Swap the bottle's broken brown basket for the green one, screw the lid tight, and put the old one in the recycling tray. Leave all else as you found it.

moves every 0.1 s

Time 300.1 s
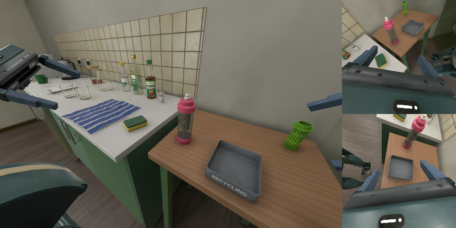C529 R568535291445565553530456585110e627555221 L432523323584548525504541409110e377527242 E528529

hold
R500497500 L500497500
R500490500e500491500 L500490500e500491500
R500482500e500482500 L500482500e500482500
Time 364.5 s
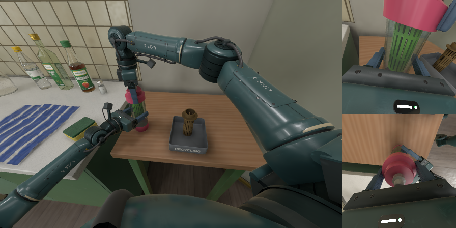C541 R461570355500600500524500403082e530524327 L462589360555512582583502444072e397590249 E478541

R501500502499510500514
hold
R500501501
hold
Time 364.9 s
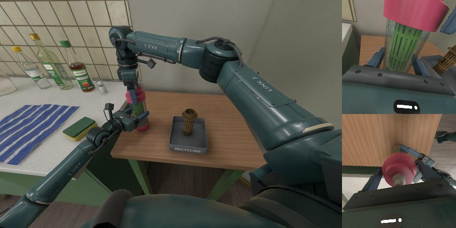C541 R461570355500600500517500401096e530524327 L463590360552512585586499448072e402595247 E478541

R500499499500502500514 L500500500500500500538
R500493500 L499500499
R500485500 L497499496
R500474500 L494498491
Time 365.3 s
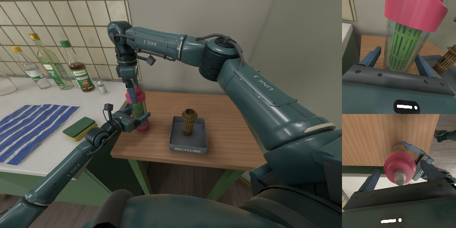C541 R461568355500600500516500401110e529523326 L463590359552512585585499448092e402596246 E478541

R500465498 L490498485
R504460493 L485497475
R509460488 L479495467
R514468482e518477496 L477494462
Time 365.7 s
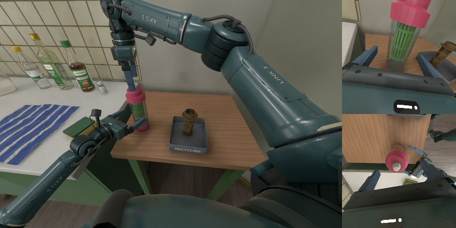C541 R463550352500600500516500401110e530515324 L455588348552512585585500448110e395596237 E478541

R517479477e524475496 L478494463
R515488480e523479496 L483496471
R511493486e515484496 L488497481
Re507491497 L495499491
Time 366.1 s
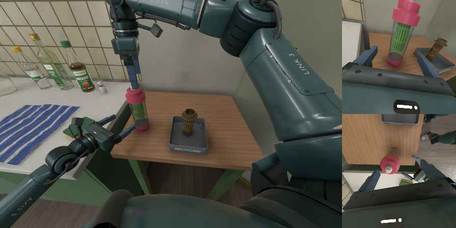C541 R469545345500600500516500401110e539506322 L449586337552512585585500448110e387592225 E478541

hold
R500500500 L500500500
hold
hold
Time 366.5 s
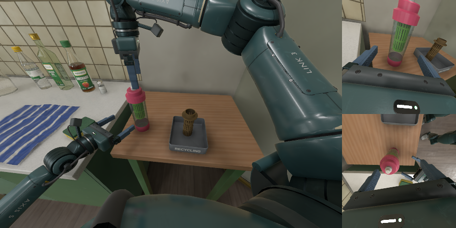C541 R469545344500600500516500401110e539506322 L449586336552512585585499448110e387592224 E478541

hold
hold
hold
hold
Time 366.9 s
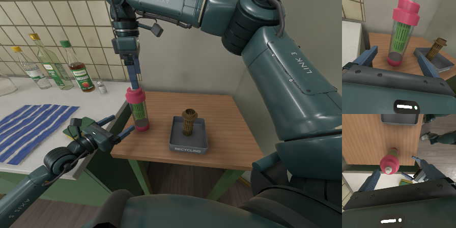C541 R469545344500600500516500401110e539506322 L449586336552512585585499448110e387592224 E478541

done
